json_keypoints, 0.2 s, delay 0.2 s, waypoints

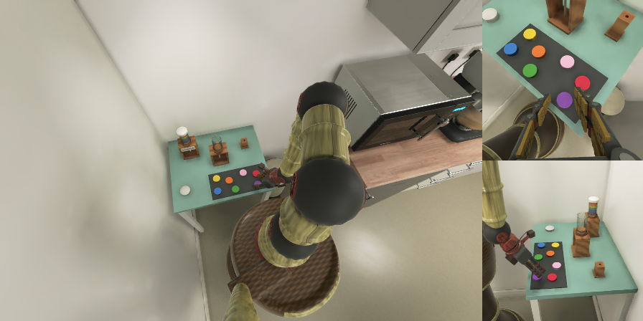R 347 -129 66, 39 19 -90, 44 -90 0, 53. Camera 32 157 1082, 41 -23 -88, -49 -87 0
{"arm": {"points": [300.7, -152.3, 174.6, 330.8, -96.6, 66.3, 363.3, -162.4, 66.3]}}

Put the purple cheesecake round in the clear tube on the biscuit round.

{"arm": {"points": [299.9, -153.9, 166.7, 329.9, -98.4, 58.3, 362.3, -164.2, 58.3]}}
